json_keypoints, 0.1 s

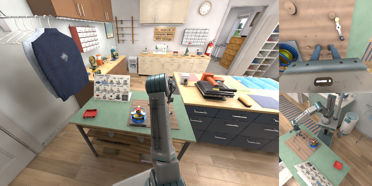R 545 -291 953, 0 1 -100, -37 -93 -1, 36. Base. Camera 23 123 1540, 78 -26 -57, -31 -95 0
{"arm": {"points": [545.2, -292.1, 1072.9, 555.4, -264.9, 953.1, 534.8, -317.0, 952.6]}, "base": [0.0, 0.0, 0.000]}

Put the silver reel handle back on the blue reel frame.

{"arm": {"points": [533.6, -323.5, 1056.4, 554.8, -303.9, 936.6, 512.9, -341.0, 936.2]}}
